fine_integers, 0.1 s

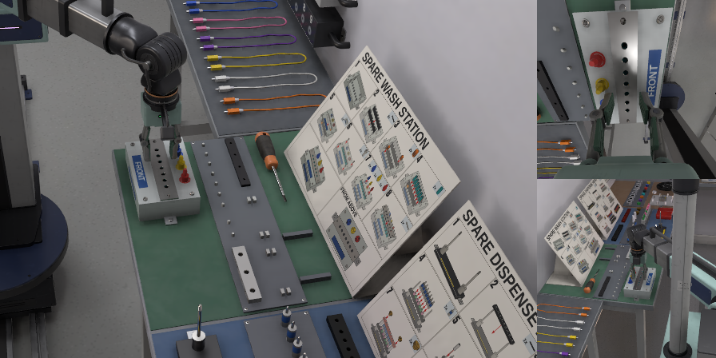R 508 412 75, 0 -1 -100, 1 -100 1, 41. Base. Camera 1760 216 1137, -71 25 -66, 25 96 9
50774,41250,7536,31267,164,-69,4101,0,0,0

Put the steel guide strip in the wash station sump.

50693,41190,10136,31246,165,-76,4097,13,2,0
